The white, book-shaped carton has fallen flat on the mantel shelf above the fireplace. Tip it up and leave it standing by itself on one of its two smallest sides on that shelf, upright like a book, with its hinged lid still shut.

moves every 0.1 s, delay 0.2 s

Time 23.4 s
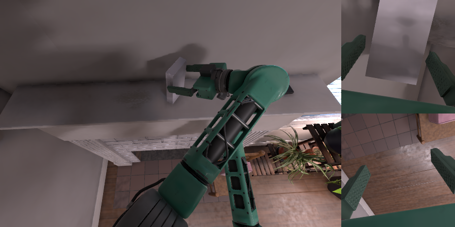C561 R556688291500600500600500505104e562633197 L510591335426546550444499417104e494575234

L525483460505500500500
L513492462504500500500
L504496469
L499500482501499500500
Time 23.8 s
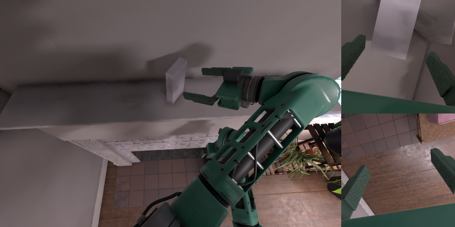C561 R554689292500600500600500506104e560635198 L519585321426544551444503417104e496577227

hold
hold
hold
hold
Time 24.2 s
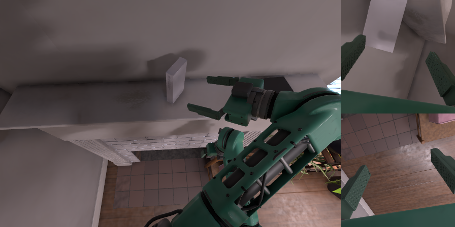C561 R556688291500600500600500505104e562633197 L522583314427543552444505417104e497578223

hold
hold
hold
hold
